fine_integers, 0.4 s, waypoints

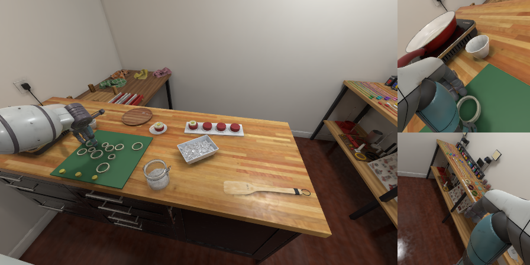R 422 -585 1307, 0 0 -100, 69 -72 0, 119, tips 21 -14 152, 30 130 154, 6 130 155. L 619 726 931, 0 0 -100, -28 -96 0, 59, tips 22 -18 153, 30 -97 155, 6 -97 155. Base. Head 12 41. Camera 149 17 1524, 74 15 -66, 20 -98 0
42158,-58498,130724,-29161,-11674,-8,11900,2132,-1357,15191,2994,12957,15361,576,13025,15452,61869,72583,93073,31077,-4372,-15,5853,2158,-1829,15311,2966,-9731,15499,563,-9714,15462,0,0,0,2022,7196

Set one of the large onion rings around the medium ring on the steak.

42200,-58482,130716,-29162,-11675,-3,11900,2124,-1353,15192,2996,12954,15362,572,13023,15453,61855,72594,93000,31159,-4382,-71,4899,2158,-2280,15311,2969,-9327,15453,565,-9258,15455,-2,18,0,2024,7193
